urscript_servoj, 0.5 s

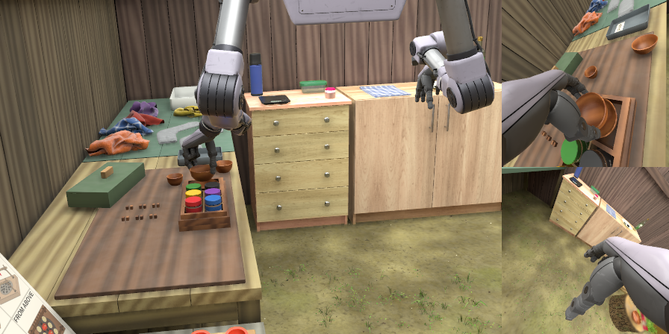R joints -9 16 120 11 -74 9, 430 -330 245, 0 0 -100, 100 0 0, 96, tips 15 -12 123, 26 105 124, 5 106 125, -16 106 122, -40 102 103. L joints -39 10 111 -29 -55 73, 223 389 113, -1 0 -100, -61 -79 1, 69, tips 15 -6 124, 24 -90 125, 5 -90 125, -12 -43 56, -28 -40 51. Torso joints 661. Base. Camera -1271 166 600, 95 5 -31, 3 -100 -5
servoj([-0.1498, 0.2829, 2.1029, 0.2006, -1.2909, 0.1499]) # right
rq_move(0) # right
set_thumb([0.015, -0.012, 0.123]) # right
set_index([0.026, 0.105, 0.124]) # right
set_middle([0.005, 0.106, 0.125]) # right
set_ring([-0.016, 0.106, 0.122]) # right
set_little([-0.040, 0.102, 0.103]) # right
servoj([-0.6794, 0.1715, 1.9288, -0.5059, -0.9587, 1.2749]) # left
rq_move(72) # left
set_thumb([0.015, -0.006, 0.124]) # left
set_index([0.024, -0.090, 0.125]) # left
set_middle([0.005, -0.090, 0.125]) # left
set_ring([-0.012, -0.043, 0.056]) # left
set_little([-0.028, -0.040, 0.051]) # left
set_torso([0.661])
set_base([0.000, 0.000, 0.0000])

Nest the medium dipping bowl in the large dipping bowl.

servoj([-0.6391, 0.1553, 1.8020, -0.5383, -0.8831, 1.3106]) # left
rq_move(112) # left
set_thumb([0.018, -0.040, 0.119]) # left
set_index([0.023, -0.071, 0.124]) # left
set_middle([0.005, -0.073, 0.123]) # left
set_little([-0.027, -0.039, 0.051]) # left
set_base([0.000, 0.000, -0.0001])
